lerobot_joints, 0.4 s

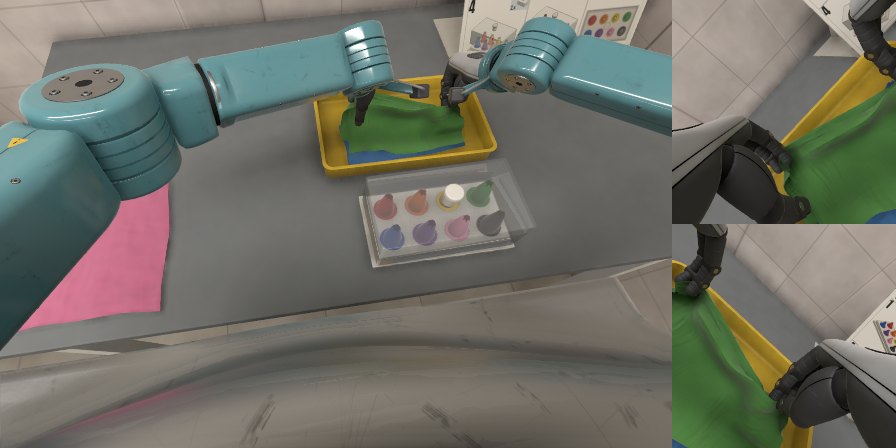R joints 61 57 -72 101 37 -55 57, 548 -295 69, 5 0 -100, 100 -1 5, 0, tips 11 51 120, 22 51 124, 4 62 124. L joints 78 -11 -93 58 37 -67 75, 561 -117 75, 3 0 -100, -99 11 -3, 42, tips 15 -18 124, 21 -76 126, 5 -74 125. Torso joints 333. Base. Head -9 66. Camera 118 -9 545, 40 -6 -91, -15 -99 0
{"right_j1.pos": 60.8, "right_j2.pos": 56.8, "right_j3.pos": -72.4, "right_j4.pos": 101.4, "right_j5.pos": 36.7, "right_j6.pos": -55.3, "right_j7.pos": 56.6, "right_grip.pos": 0, "right_thumb_x.pos": 11.0, "right_thumb_y.pos": 51.1, "right_thumb_z.pos": 119.9, "right_index_x.pos": 21.8, "right_index_y.pos": 51.2, "right_index_z.pos": 123.8, "right_middle_x.pos": 3.7, "right_middle_y.pos": 62.5, "right_middle_z.pos": 124.2, "left_j1.pos": 77.9, "left_j2.pos": -10.6, "left_j3.pos": -93.3, "left_j4.pos": 57.8, "left_j5.pos": 36.8, "left_j6.pos": -66.7, "left_j7.pos": 74.8, "left_grip.pos": 44, "left_thumb_x.pos": 15.3, "left_thumb_y.pos": -18.3, "left_thumb_z.pos": 124.4, "left_index_x.pos": 20.7, "left_index_y.pos": -76.4, "left_index_z.pos": 125.7, "left_middle_x.pos": 4.6, "left_middle_y.pos": -74.2, "left_middle_z.pos": 125.2, "t1.pos": 332.5, "forward.pos": 0.0, "left.pos": 0.0, "turn_left.pos": 0.0, "pan.pos": -8.6, "tilt.pos": 65.8}

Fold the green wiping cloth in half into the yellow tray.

{"right_j1.pos": 60.8, "right_j2.pos": 56.8, "right_j3.pos": -72.4, "right_j4.pos": 101.4, "right_j5.pos": 36.7, "right_j6.pos": -55.3, "right_j7.pos": 56.6, "right_grip.pos": 0, "right_thumb_x.pos": 18.3, "right_thumb_y.pos": 70.1, "right_thumb_z.pos": 109.5, "right_index_x.pos": 19.7, "right_index_y.pos": 36.9, "right_index_z.pos": 116.8, "right_middle_x.pos": 4.6, "right_middle_y.pos": 54.4, "right_middle_z.pos": 121.0, "left_j1.pos": 77.9, "left_j2.pos": -10.5, "left_j3.pos": -93.3, "left_j4.pos": 58.0, "left_j5.pos": 36.8, "left_j6.pos": -66.8, "left_j7.pos": 74.9, "left_grip.pos": 51, "left_thumb_x.pos": 15.6, "left_thumb_y.pos": -18.4, "left_thumb_z.pos": 124.2, "left_index_x.pos": 20.6, "left_index_y.pos": -75.4, "left_index_z.pos": 125.7, "left_middle_x.pos": 4.6, "left_middle_y.pos": -90.4, "left_middle_z.pos": 127.2, "t1.pos": 332.5, "forward.pos": 0.0, "left.pos": -0.1, "turn_left.pos": 0.0, "pan.pos": -8.6, "tilt.pos": 65.8}
